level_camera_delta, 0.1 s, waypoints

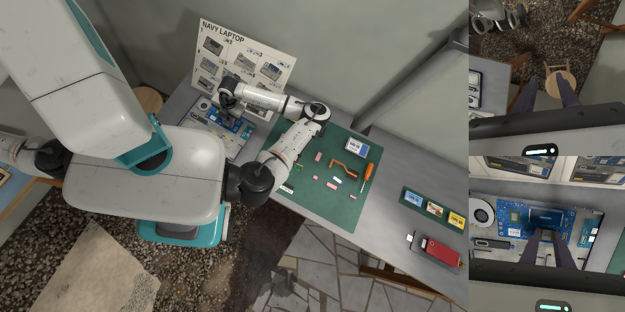R -4 911 472, 0 100 0, 85 0 -53, 29. L -539 725 481, 0 100 0, -99 0 11, 42. Base. Camera 940, 3 95 32, 100 -3 0

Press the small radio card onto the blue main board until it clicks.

R500503500500501500491 L500500499500500499500 B500500500
